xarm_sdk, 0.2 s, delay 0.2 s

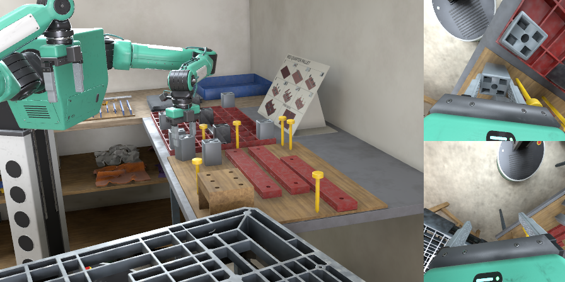R 327 -386 337, 0 0 -100, 0 100 0, 110. L 454 81 71, -1 0 -100, 59 81 0, 56. Base. Camera 1043 -1464 576, -29 91 -29, 96 29 -4
right.set_servo_cartesian([326.9, -386.1, 336.8, -180.0, -0.1, 180.0])
right.set_gripper_position(850)
left.set_servo_cartesian([454.3, 80.9, 71.4, -179.9, -0.4, 144.2])
left.set_gripper_position(430)
base.move(0.0, 0.0, 0.0)

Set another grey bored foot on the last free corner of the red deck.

right.set_servo_cartesian([326.9, -386.2, 336.8, -179.9, -0.1, 180.0])
left.set_servo_cartesian([454.1, 80.7, 77.2, -180.0, -0.4, 144.2])
left.set_gripper_position(352)
base.move(0.1, 0.0, 0.0)
